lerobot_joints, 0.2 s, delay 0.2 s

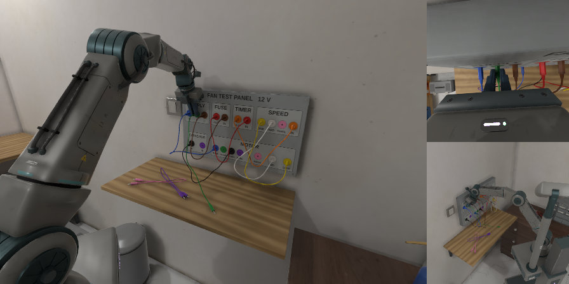R joints -43 36 11 62 -14 56 17, 532 519 310, 36 29 -89, 62 -79 -1, 9. Torso joints 555. Base. Camera 212 -313 487, 42 84 -34, 90 -44 2
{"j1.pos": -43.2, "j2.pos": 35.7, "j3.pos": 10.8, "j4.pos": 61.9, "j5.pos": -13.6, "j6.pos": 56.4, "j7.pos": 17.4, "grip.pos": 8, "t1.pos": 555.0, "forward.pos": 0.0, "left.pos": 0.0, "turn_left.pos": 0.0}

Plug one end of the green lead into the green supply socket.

{"j1.pos": -43.3, "j2.pos": 37.0, "j3.pos": 10.6, "j4.pos": 60.2, "j5.pos": -13.8, "j6.pos": 55.7, "j7.pos": 17.3, "grip.pos": 0, "t1.pos": 555.0, "forward.pos": -0.1, "left.pos": 0.0, "turn_left.pos": 0.0}
